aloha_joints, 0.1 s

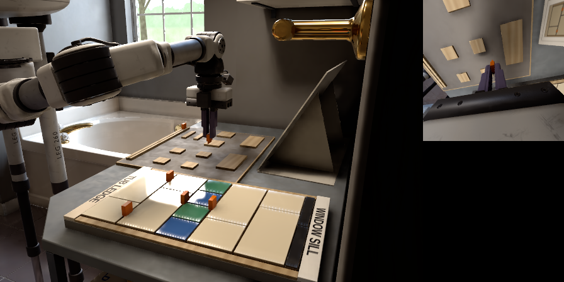R joints 8 104 -81 105 -74 94 -4, 570 345 93, 0 0 -100, 98 21 0, 8. Torso joints 535. Base. Camera 1070 -339 339, -56 77 -30, 81 58 0
[0.141, 1.819, -1.420, 1.829, -1.289, 1.648, -0.069, 0.07, 0.535, 0.000, 0.000, 0.000]

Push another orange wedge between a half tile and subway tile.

[0.212, 1.805, -1.427, 1.769, -1.311, 1.664, -0.200, 0.00, 0.535, 0.000, 0.000, 0.000]
